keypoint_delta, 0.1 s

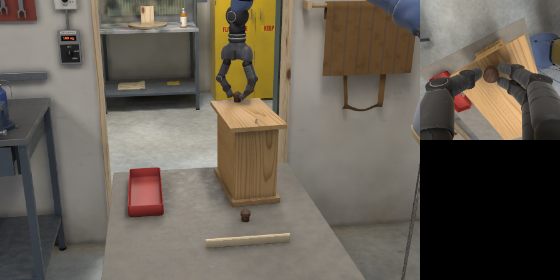R 89 492 1839, 0 100 -2, 93 -1 -36, 28, tips 0 -26 177, 15 25 178, -15 25 178. Base. Camera 797, 0 34 94, 100 1 0

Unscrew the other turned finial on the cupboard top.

R500500500515501514487500487t500500500i500500500m500499500 B500500500
